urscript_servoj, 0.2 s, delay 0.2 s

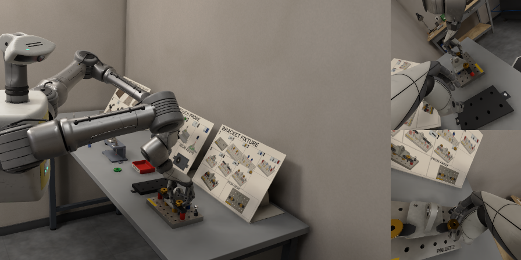R joints 106 14 -109 85 -110 66 -64, 590 91 80, -1 0 -100, 97 -24 -1, 22, tips 15 30 134, 26 68 135, 6 68 135, -11 44 68. L joints 85 90 -98 114 127 -40 -50, 549 366 153, 0 0 -100, -36 93 0, 36, tips 14 -25 134, 26 -76 135, 7 -77 135, -11 -43 71. Torso joints 770. Base. Camera 276 -1263 815, 24 92 -31, 97 -23 7
servoj([1.8482, 0.2497, -1.9013, 1.4889, -1.9195, 1.1470, -1.1143]) # right
rq_move(202) # right
set_thumb([0.015, 0.030, 0.134]) # right
set_index([0.026, 0.068, 0.135]) # right
set_middle([0.006, 0.068, 0.135]) # right
set_ring([-0.011, 0.044, 0.068]) # right
servoj([1.4915, 1.5775, -1.7087, 1.9835, 2.2170, -0.6927, -0.8693]) # left
rq_move(168) # left
set_thumb([0.014, -0.025, 0.134]) # left
set_index([0.026, -0.076, 0.135]) # left
set_middle([0.007, -0.077, 0.135]) # left
set_ring([-0.011, -0.043, 0.071]) # left
set_torso([0.770])
set_base([0.000, 0.000, 0.0000])

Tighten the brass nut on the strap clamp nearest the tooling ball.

servoj([1.7682, 0.0609, -1.8529, 1.0559, -1.5769, 1.5906, -0.7005]) # right
rq_move(239) # right
set_thumb([0.016, 0.047, 0.129]) # right
set_index([0.024, 0.058, 0.132]) # right
set_middle([0.006, 0.060, 0.132]) # right
set_ring([-0.010, 0.044, 0.063]) # right
servoj([1.4915, 1.5764, -1.7085, 1.9831, 2.2173, -0.6925, -0.8690]) # left
set_thumb([0.014, -0.024, 0.133]) # left
set_index([0.025, -0.076, 0.136]) # left
set_base([0.000, 0.000, 0.0002])
